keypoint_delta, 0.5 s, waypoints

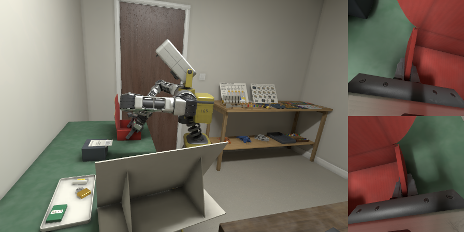R -319 492 1371, -57 82 -10, -19 -1 98, 9. L -274 491 1151, -57 81 -11, -20 0 98, 9. Base. Camera 517, 2 28 96, 100 -6 0

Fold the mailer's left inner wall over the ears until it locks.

R499510500501500504503500495 L498520501496501508503497474 B500500500
